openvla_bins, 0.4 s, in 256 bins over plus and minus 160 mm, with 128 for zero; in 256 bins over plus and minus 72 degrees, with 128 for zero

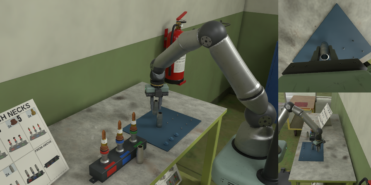R 85 75 1363, -2 91 42, 99 -4 15, 29. Base. Camera 1525, 2 -91 -42

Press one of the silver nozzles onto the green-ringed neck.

109 113 64 128 125 127 0 128 128 128
